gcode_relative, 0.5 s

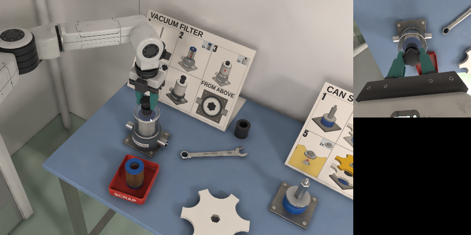R 905 -98 185, 0 0 -100, 8 -100 0, 36. Camera 185 -575 1065, 60 31 -74, 51 -86 6

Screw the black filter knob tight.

G91 G1 X0.0 Y-0.2 Z0.0 A0.0 B0.0 C-31.0 S50.0
